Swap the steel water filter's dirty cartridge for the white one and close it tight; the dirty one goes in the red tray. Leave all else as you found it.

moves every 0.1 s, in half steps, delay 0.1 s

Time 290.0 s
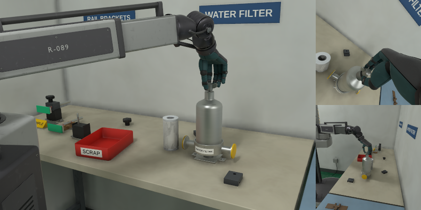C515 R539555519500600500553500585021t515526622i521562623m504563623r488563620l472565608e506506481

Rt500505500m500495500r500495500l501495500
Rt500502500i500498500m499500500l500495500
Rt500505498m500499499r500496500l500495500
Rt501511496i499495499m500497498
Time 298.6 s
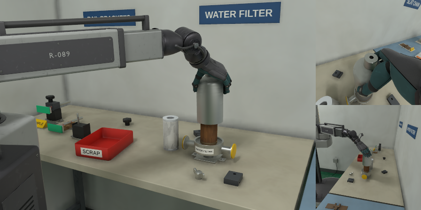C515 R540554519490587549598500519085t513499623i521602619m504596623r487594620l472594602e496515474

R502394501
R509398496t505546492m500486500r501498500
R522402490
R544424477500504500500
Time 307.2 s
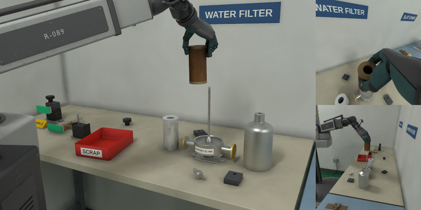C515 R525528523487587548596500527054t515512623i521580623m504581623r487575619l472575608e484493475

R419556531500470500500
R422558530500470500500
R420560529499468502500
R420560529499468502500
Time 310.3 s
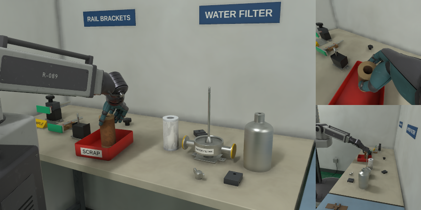C515 R445592550454587519537500593058t515510623i521582623m504583623r487577620l472577607e447543494

R503448502t500493499i500509499m500509499r500514500l500513496
R512440500t500493499i500510498m500510499r500515500l501510497
R535452495499506502500t500492500i500510498m500510500r500514500l500511496
R559470491499516502500t500493500i500508498m500508500r500508500l500508497
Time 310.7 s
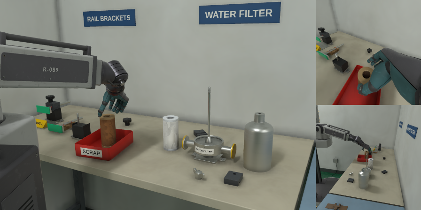C515 R446582550454587519537500593075t515502622i521592622m504592623r487590620l472589604e448535493

R573486487500526500500r500506500l499507497
R574496485500532500500l500504498
R574500485500534500500
R574502488500534500500
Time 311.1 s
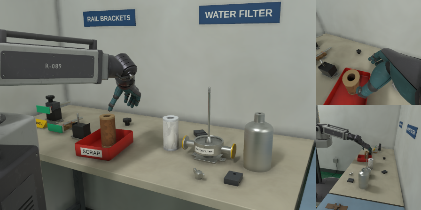C515 R462578547458586527555500583089t515496622i521599620m504600623r487600620l472598601e456532489

R573502487500536500500
R575500486501536498500
R574500488499536497500
R574502488498536499500
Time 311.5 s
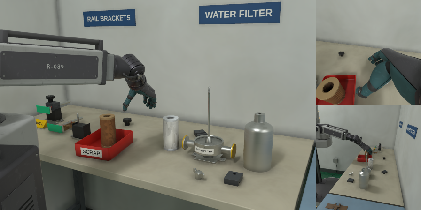C515 R479578544466586538575500566089t515495622i521600620m504600623r487600620l472598600e461532486

R573502487500536500500
R573502487501534498500
R576508489499526497500
R573518490498516499500
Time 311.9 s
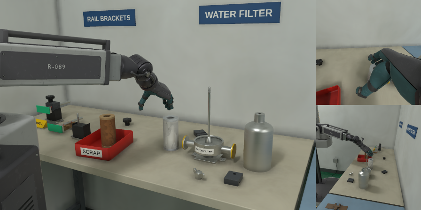C515 R495578541477586545589500545089t515495622i521600620m504600623r487600620l472598600e468533486

R551528493
R525534496
R507522500
R502506501
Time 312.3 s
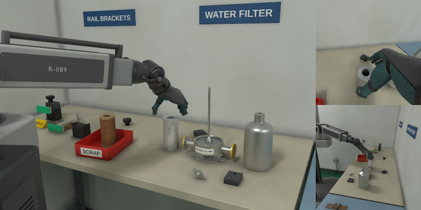C515 R505584539479586546591501541089t515495622i521600620m504600623r487600620l472598600e473537486

hold
hold
R506508510t500503500i500497501m500496500r500498500l500498501
R510518518t500507500i500494502m500493500r500494500l500495502
R509534519t500510500i500491502m500490500r500491500l500492503
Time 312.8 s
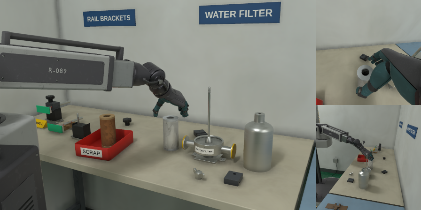C515 R506585540479587546591500541086t515497622i521598621m504598623r487599620l472597601e475539488

R508544514t500511500i500490502m500489500r500490500l500493503
R505540508t500511500i500489501m500489500r500490500
R501530503t500509500m500489500r500490500l500496502
R499514502t499507500m500495500r500491500l500494502
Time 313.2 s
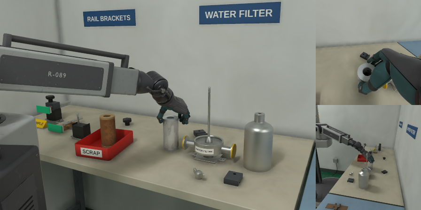C515 R507593543479587546591500541063t516508622i521587623m504586623r487588620l472590604e476545489

Rt499499500i499500500m500499500r500497500l500496501
Rt499502500i499497500m500498500r500496500l501495501
Rt500510499i499492500m501496499l501495501
Rt501518498i500489500m501494499
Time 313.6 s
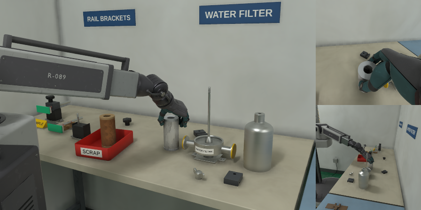C515 R507594543479587546591500541057t515511622i521584623m504582623r487581620l472584606e476546489

hold
Rt501521496i500487499m500489499r500497499l500497501
Rr500495499l500495501
Rr500495500l500495501
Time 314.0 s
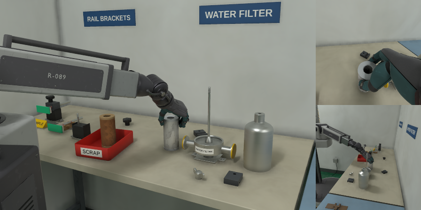C515 R507594542479587545591500541053t516512622i521580623m504580623r487577619l473579607e476546489

hold
Rt500519496i500491499m500492498r500498500
Rt500517497i500492500m500492499r500497499
R501496503t499514497i500493500m500493499
R501488503t499512498i500493500r500499500
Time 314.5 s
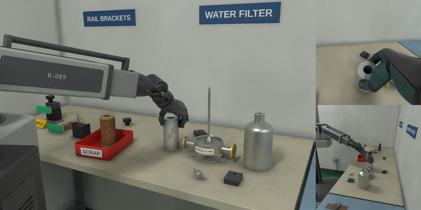C515 R507594543479587545591500541053t516512623i521580623m504580623r487574619l473574608e476546489

R499476502t499511498i500494500m500493499
R499460502t499510498
R502430501m500494499
R503406499
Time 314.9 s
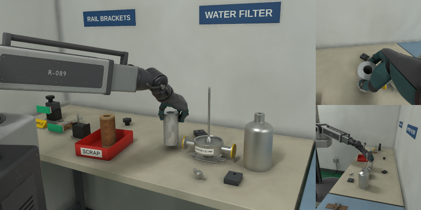C515 R507584543479587546591500541053t516512623i522580623m504580623r487574620l473574608e476538489

R509396493t499511498m500493499
R516392489t499512498i499493500
R526396483
R532400477500502500500r501498500
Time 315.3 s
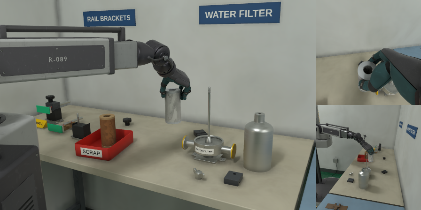C515 R510564540479587545591500541053t516512623i521580623m504580623r487574620l473574608e477523488

R540406472500508500500t499515497i500491499
R544410468500514500500t500517496i500490499m501492498
R549414464500518500500
R556418461500518500500t499514497i500493500m500493499
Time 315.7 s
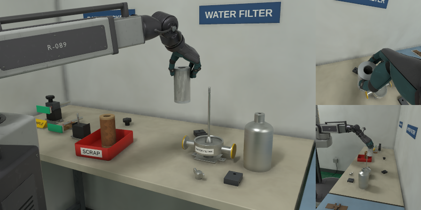C515 R519543534483587547594500534053t516512623i521579623m504580623r488574620l473574608e482506483

R560422457500518500500t499511498i500494500
R561428455501518498500t499510498i500495500
R560442457501512498500t499509498m500493499
R553462462500508500500
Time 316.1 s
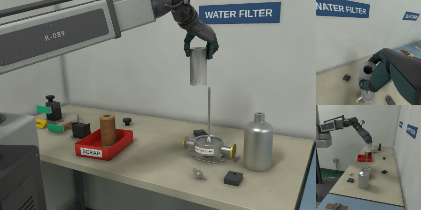C515 R534525522490587549598500521053t516512623i521580623m504580623r488574620l473574608e492489476

R538492476m500494499
R519518488t499508498
R506518497
hold
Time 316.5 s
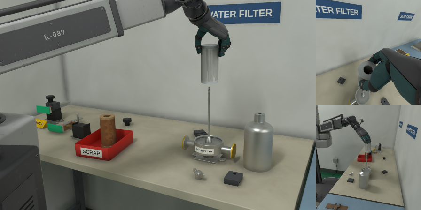C515 R540526518490587549598500519053t516512623i521580623m504581623r488574620l473574608e497489474

hold
R499516506496500502500
R499536506495500504500
R500554504496500502500
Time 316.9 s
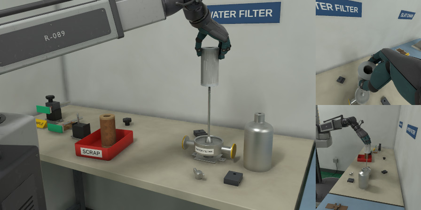C515 R540529519489587548598502519053t516512623i521580623m504581623r488574620l473574608e497490474

R500568504
R498586503499500502500
R499600502
R501606503
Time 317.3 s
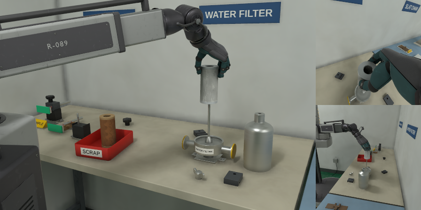C515 R540548519488587547598503519053t516512623i521580623m504581623r488574620l473574608e497507474

R501608503
R499602502
R499594502
R499568502
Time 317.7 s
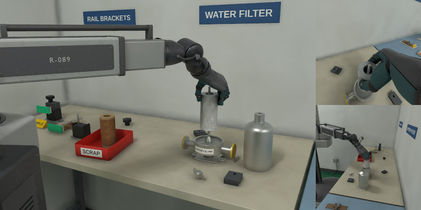C515 R540569519488587547598503519053t516512623i521580623m504581623r488574620l473574608e498522474

R499546502
R499532502
R499524502
R499514502
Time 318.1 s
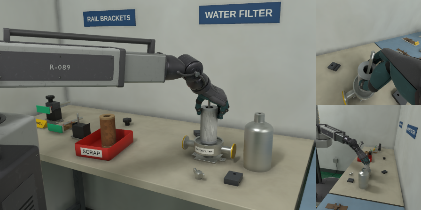C515 R540580519488587547598503519053t516512623i521580623m504580623r488574620l473574608e498533475

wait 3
R501502503t499504499i500498500m500497500r500499500
Rt499500500i500501500m500501500r500501500
Rt500499500l500501500
Rm500501500r500501500
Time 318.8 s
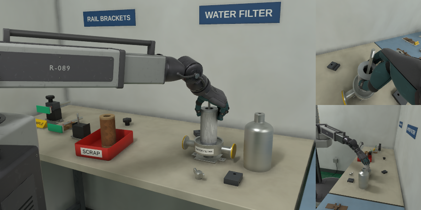C515 R540580519488588547598503519056t516510623i522581623m504582623r488575620l473575608e498533475

Rt500499500i500501500m500501500r500501500l500502500
R499496502r500502500l500502500
R499480502t500495499i500505500m500505500r500505500l500505499
R499464502t499493499i500508500m500508500r500511500l500509498
R502448501t499492499i499510499m500510500r500516500l500512497
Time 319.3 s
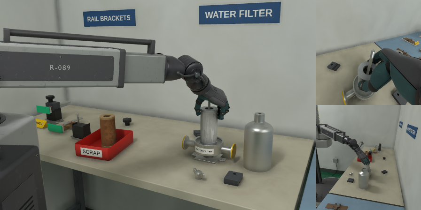C515 R540577519488588547598503519063t516507623i522585623m504585623r488579620l473579607e498529475

R508438498t499493500i499510499m500510500r500516500l500514495
R532450482501504498500t500492500i500510498m500510500r500513499l500509497
R557468466501508498500t500491500i500510497m500511499r500512499l500510496
R574484458501512498500t500491500i500508498m500509500r500507500l499508496
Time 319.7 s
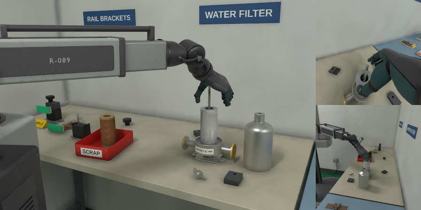C515 R543567517489588547598503517082t515499622i521596621m504596623r488596620l473593603e500522473

R581494453501516498500l499507496
R583498449502518497500r500501501
R583500449502516497500r500502500
R577506452501512498500
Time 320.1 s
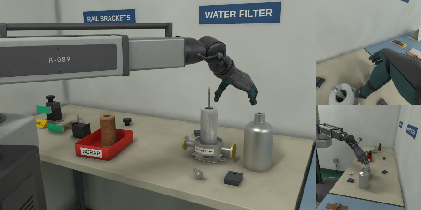C515 R563564505496587550600501505093t515490622i521603619m503605623r487604620l472601599e516521465

R568516459499508497500
R545526475
R520530489
R504520498500502500500
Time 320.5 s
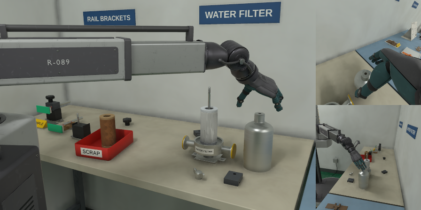C515 R575568497499587550600500501093t515490622i521603619m503605623r487605620l471601598e524524461

R499506502
hold
hold
R500522507
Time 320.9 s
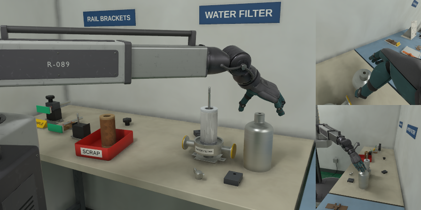C515 R576570497500587550600500500093t515490622i521603619m503605623r487605620l471601598e525526460

R504548514
R508572518
R509586517
R505578512
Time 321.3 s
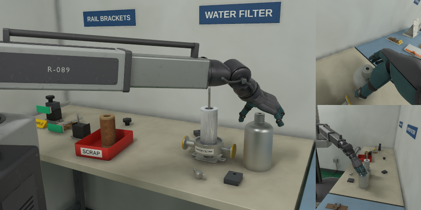C515 R577582499500587550600501500093t515490622i521603619m504605623r487605620l471601598e526534462

R500556504
R499526502
hold
R499500502
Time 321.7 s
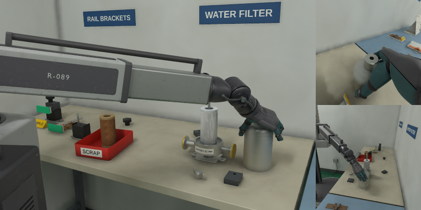C515 R578592500500587550600500500093t515489622i521603619m504605623r487605620l471601598e527545463

Rt500501500
R499500502i500499501m500498500r500499500l500499501
R499500502i500495502m500495500r500495500l500497502
R499502502i500493502m500492499r500492500l500494503
Ri500501500m500490500r500490500l501493504
Ri500501500m500489500r500490499l501492504
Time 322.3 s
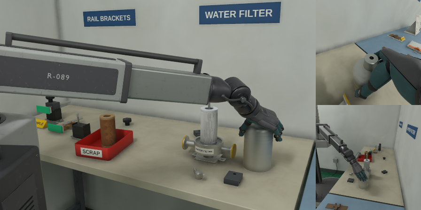C515 R578593500500587550600500500093t515490622i521600620m504597623r488597620l472596601e527545463

Rt500509502i500497501m501500500r500499500l500499501
Rt500527502i499486503m501498500
Rt501544499i499478504m500492500r500503500
Rt501546497i499475503m500488500
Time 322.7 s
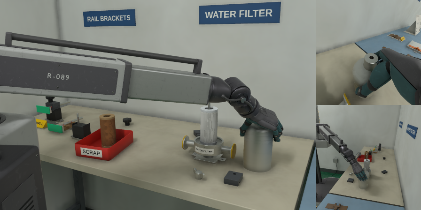C515 R578593500500587550600501500087t516495623i521600620m504595623r487595620l472594602e527545463

Rt502545495i499473503m500486499r500499500
Ri499472503r500497500l500498501
hold
hold
R498496503
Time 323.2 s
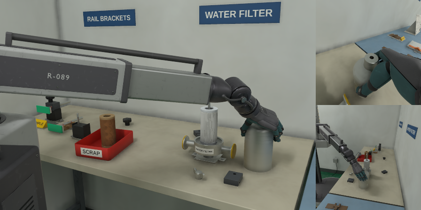C515 R578593500499587550600501500085t515496623i521599620m504594623r488593620l472593603e527545463

R498488503
R499472502
R497454501
R497426501
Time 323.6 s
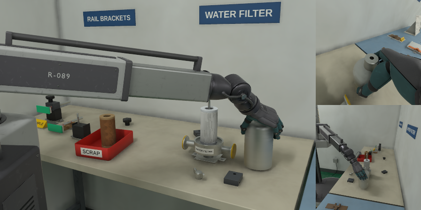C515 R578589500499587550600501500085t514496622i521598621m504594623r487593620l472592603e527543464

R497398501
R495384501
R490386506t505545496
R480390511
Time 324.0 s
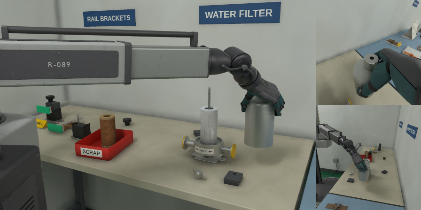C515 R577568500500587550600500500085t513496622i521598621m504594623r487593620l472592603e526527463

R470394515
R459398522500496500500
R450406526500490500500
R441410533500486500500
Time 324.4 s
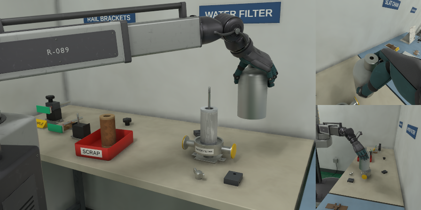C515 R569543504498587550600500503085t514496622i521598621m504594623r487593620l472592603e519503466

R436416534500486500500
R432424537500486500500t506545496i499475503
R429430537500486500500
R440446532500488500500
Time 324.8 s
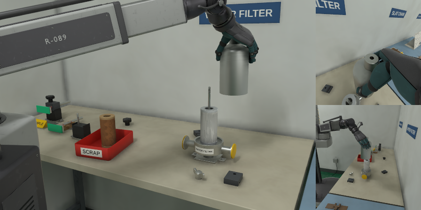C515 R554527512494587549599500513086t515496623i521599620m504594623r487593620l472592603e508490470

R453462525502490501500
R452472527502492501500
R448480530
R459500522500498500500
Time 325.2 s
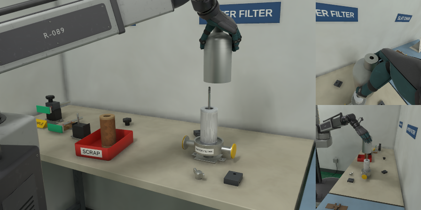C515 R544521517491587549598500518086t515496623i521600620m504594623r487592620l472592603e502485472

R476518514
R490516506
hold
hold
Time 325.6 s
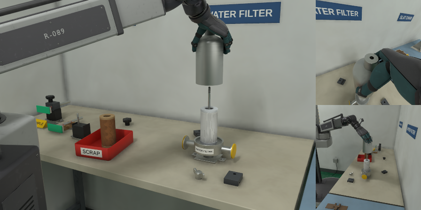C515 R540524519491587549598500519086t516496623i520599620m504594623r487592620l472592603e497488474

Rt503545496i500473503m500487500
R499500502
R499514502
R501530503
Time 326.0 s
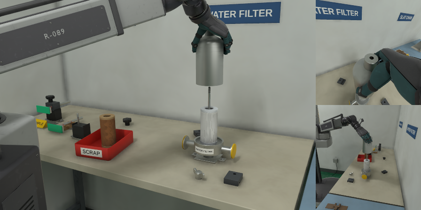C515 R540526519491587549598500519085t515496622i521599621m503593623r487592620l472592603e497489474

R501548503
R499564502
R499582502
R499598502
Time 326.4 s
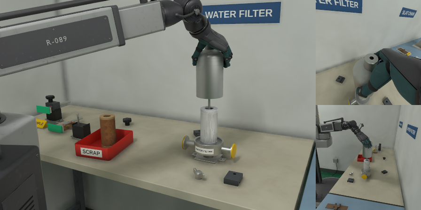C515 R540540519491587549598500519085t514496622i521598621m503593623r487592620l472592603e497501474

R499602502
R500602500
R500600500
R498592499
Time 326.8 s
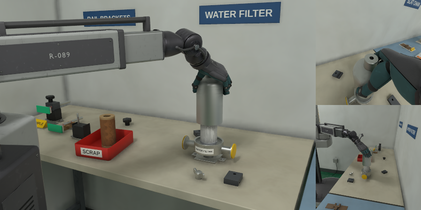C515 R540564519490586549598500519085t514496622i521598621m503593623r487592620l472592603e497521474

R497570501
R499544502
R500528500
R498520499
